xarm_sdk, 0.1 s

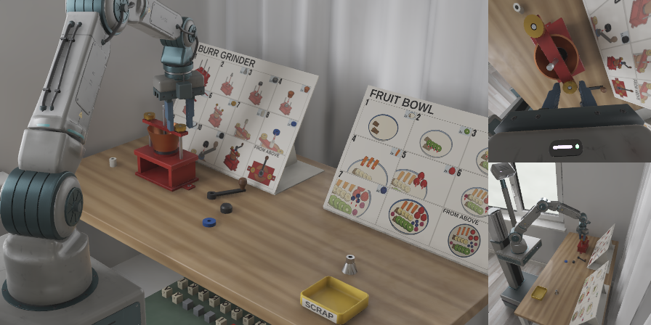R 599 269 161, 0 0 -100, 93 -36 0, 37. Camera -546 -1069 858, 65 64 -41, 70 -71 1
arm.set_servo_cartesian([598.8, 268.6, 160.7, 180.0, -0.1, 69.1])
arm.set_gripper_position(284)

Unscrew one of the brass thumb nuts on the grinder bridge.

arm.set_servo_cartesian([598.8, 268.3, 158.4, 179.9, -0.2, 69.3])
